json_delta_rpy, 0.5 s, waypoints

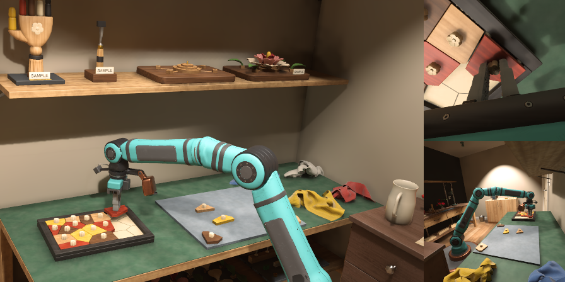R 865 348 60, 0 -1 -100, 76 -65 0, 17. Camera -676 1107 896, 76 -58 -30, -58 -81 10

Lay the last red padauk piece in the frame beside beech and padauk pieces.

{"arm": {"position": {"x": 0.3, "y": -0.5, "z": -14.6}, "grip": 0.00}}
